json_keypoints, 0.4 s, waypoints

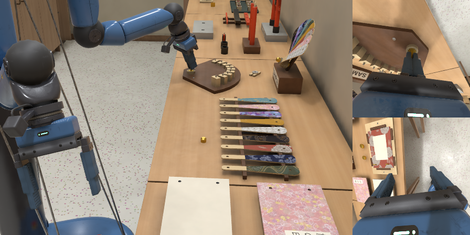R 354 -472 992, 31 -28 -91, -92 -31 -22, 94. L 357 526 864, 25 28 -92, -74 67 0, 4. Base. Camera 679 -992 1435, -22 86 -46, 97 25 0
{"right": {"points": [317.3, -438.3, 1101.1, 407.1, -454.7, 1004.6, 301.7, -490.1, 979.8]}, "left": {"points": [326.4, 491.6, 975.1, 347.7, 533.9, 864.2, 365.9, 517.5, 864.1]}, "base": [0.0, 0.0, 0.000]}

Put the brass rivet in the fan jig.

{"left": {"points": [326.3, 491.6, 975.0, 335.7, 544.7, 864.2, 377.6, 506.8, 864.0]}, "base": [0.2, -0.2, 0.000]}
